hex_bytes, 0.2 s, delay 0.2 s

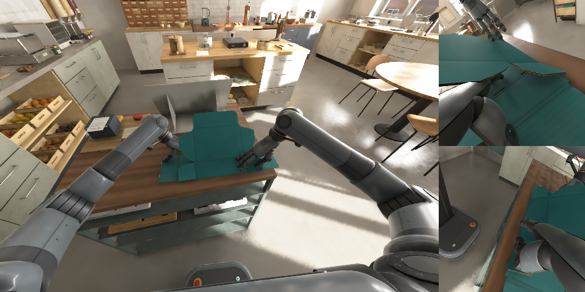R 188 501 365, 24 96 -14, -97 24 -6, 50, tips 28 82 93, 33 143 96, 6 153 102, -23 150 90. L -178 558 434, -7 99 -10, -100 -8 -6, 96, tips 20 35 110, 33 -144 95, 6 -159 94, -22 -149 91. Base. Camera 1412, 0 72 69, 100 0 0

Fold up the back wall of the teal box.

89F7F28236F57A87C17BA8008008008008008008008008007FB8287CA8008008008008008000008017F580C80080080080082582280D832831800800800
